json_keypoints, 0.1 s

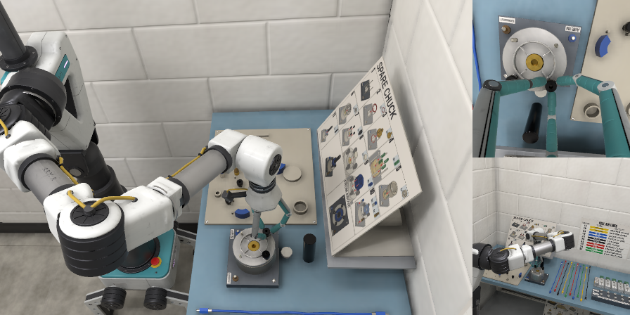R 546 -239 85, 0 0 -100, 40 92 0, 20, tips 0 -16 198, 14 9 199, -14 9 199. Base. Camera 591 -821 1073, -10 64 -76, 99 5 -9
{"arm": {"points": [546.5, -239.0, 205.2, 538.3, -257.1, 85.2, 554.1, -220.6, 85.2], "thumb": [0.0, -15.6, 198.4], "index": [14.2, 8.5, 199.0], "middle": [-13.7, 9.3, 199.0]}, "base": [0.0, 0.0, 0.000]}

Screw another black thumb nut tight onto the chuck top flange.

{"arm": {"points": [547.2, -238.7, 205.9, 551.4, -257.8, 85.9, 542.2, -219.5, 85.9], "thumb": [0.0, -15.2, 198.3], "index": [14.1, 8.4, 198.9], "middle": [-13.0, 9.2, 198.8]}, "base": [0.0, 0.1, 0.000]}
